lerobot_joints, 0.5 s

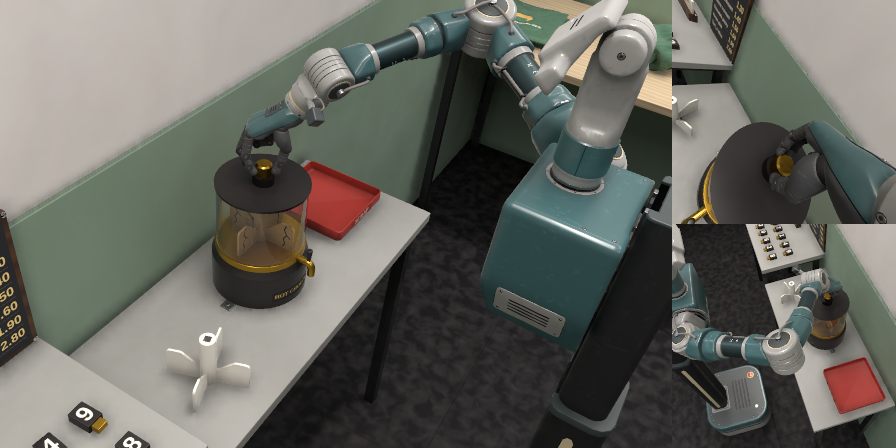R joints 111 34 -112 100 -98 47 -139, 587 -9 291, -1 0 -100, 85 52 -1, 26, tips 17 27 124, 24 67 125, 6 69 126, -9 41 58, -22 41 53. Torso joints 713. Base. Camera -40 868 1054, 36 -68 -64, -84 -53 10
{"j1.pos": 111.3, "j2.pos": 33.9, "j3.pos": -112.2, "j4.pos": 100.3, "j5.pos": -97.9, "j6.pos": 47.0, "j7.pos": -138.6, "grip.pos": 27, "thumb_x.pos": 17.3, "thumb_y.pos": 27.2, "thumb_z.pos": 124.0, "index_x.pos": 23.8, "index_y.pos": 67.0, "index_z.pos": 125.5, "middle_x.pos": 6.2, "middle_y.pos": 69.5, "middle_z.pos": 125.7, "ring_x.pos": -9.4, "ring_y.pos": 40.8, "ring_z.pos": 58.1, "little_x.pos": -21.8, "little_y.pos": 41.0, "little_z.pos": 53.1, "t1.pos": 712.6, "forward.pos": 0.0, "left.pos": 0.0, "turn_left.pos": 0.0}

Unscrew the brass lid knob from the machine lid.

{"j1.pos": 111.1, "j2.pos": 33.8, "j3.pos": -112.3, "j4.pos": 99.7, "j5.pos": -97.4, "j6.pos": 47.1, "j7.pos": -138.8, "grip.pos": 33, "thumb_x.pos": 16.2, "thumb_y.pos": 23.6, "thumb_z.pos": 124.1, "index_x.pos": 23.8, "index_y.pos": 70.0, "index_z.pos": 125.5, "middle_x.pos": 6.2, "middle_y.pos": 70.9, "middle_z.pos": 125.7, "ring_x.pos": -9.4, "ring_y.pos": 39.8, "ring_z.pos": 62.1, "little_x.pos": -21.8, "little_y.pos": 40.0, "little_z.pos": 57.1, "t1.pos": 712.5, "forward.pos": 0.0, "left.pos": 0.0, "turn_left.pos": 0.0}
